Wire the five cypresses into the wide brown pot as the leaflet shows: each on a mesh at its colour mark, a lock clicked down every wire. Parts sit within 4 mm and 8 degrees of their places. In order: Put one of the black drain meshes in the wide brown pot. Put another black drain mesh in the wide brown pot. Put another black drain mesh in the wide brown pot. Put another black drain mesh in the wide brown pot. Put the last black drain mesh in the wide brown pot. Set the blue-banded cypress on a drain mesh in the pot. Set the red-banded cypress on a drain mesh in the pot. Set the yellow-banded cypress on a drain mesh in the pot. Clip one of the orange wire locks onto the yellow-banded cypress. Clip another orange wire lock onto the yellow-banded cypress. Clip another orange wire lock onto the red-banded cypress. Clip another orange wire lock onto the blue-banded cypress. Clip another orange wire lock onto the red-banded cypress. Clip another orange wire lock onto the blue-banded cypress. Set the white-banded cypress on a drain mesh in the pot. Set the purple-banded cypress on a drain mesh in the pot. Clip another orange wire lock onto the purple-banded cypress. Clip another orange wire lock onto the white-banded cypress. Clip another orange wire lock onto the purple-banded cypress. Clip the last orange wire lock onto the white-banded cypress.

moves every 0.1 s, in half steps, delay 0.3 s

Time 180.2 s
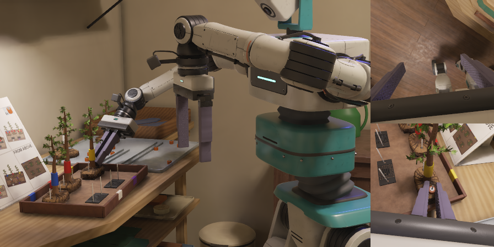C512 R426631723455566440420500561014e523553777 L505587580500600500466500594128e556534527

R499496503500500500510
R499498503500500500506
hold
hold
R501500502
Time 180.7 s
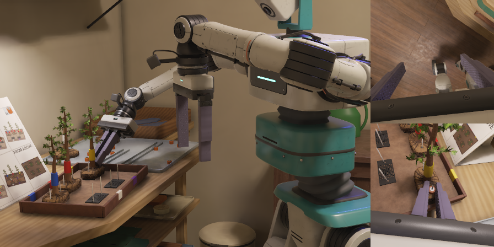C512 R426631723455567440420500560014e523553777 L505587580500600500466500594128e556534527

hold
R500500500
hold
hold
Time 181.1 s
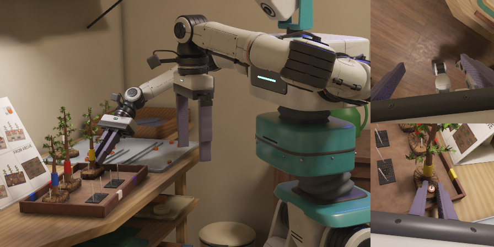C512 R426631723455567441420500561020e523553777 L505587580500600500466500594128e556534527

R513488516
R524474533502502499500
R524468546506512495500
R519470551510520493505
R510478549509526491500e539494514
